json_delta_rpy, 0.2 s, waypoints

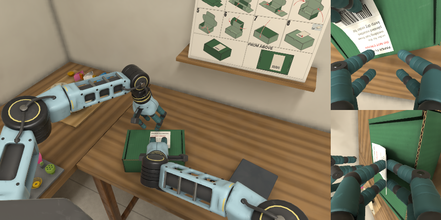R 549 209 864, 72 39 -57, -50 -27 -82, 0, tips 18 -6 131, 19 7 131, -19 7 130, -19 -6 130. L 620 281 889, 19 -8 -98, -14 98 -11, 35, tips 19 26 131, 19 -25 131, -19 -25 131, -19 26 131. Base. Camera 98 -92 1509, 64 39 -66, 50 -87 -3

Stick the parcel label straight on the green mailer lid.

{"right": {"position": {"x": -0.1, "y": 0.1, "z": 0.0}, "thumb": {"thumb_x": 0.0, "thumb_y": 4.0, "thumb_z": -1.8}, "index": {"index_x": 0.0, "index_y": -5.1, "index_z": -2.0}, "middle": {"middle_x": 0.0, "middle_y": -3.8, "middle_z": -1.5}, "ring": {"ring_x": 0.0, "ring_y": 4.2, "ring_z": -2.0}}, "left": {"position": {"x": 21.1, "y": -27.7, "z": -24.0}, "rotation": {"roll": 6.4, "pitch": -0.7, "yaw": 0.0}, "grip": 0.32, "thumb": {"thumb_x": 0.0, "thumb_y": -0.2, "thumb_z": 0.0}, "index": {"index_x": 0.0, "index_y": -0.1, "index_z": 0.0}, "middle": {"middle_x": 0.0, "middle_y": -0.3, "middle_z": 0.1}, "ring": {"ring_x": 0.0, "ring_y": 0.0, "ring_z": 0.2}}, "base": {"forward": 0.0, "left": 0.1, "turn_left": 0.0}}
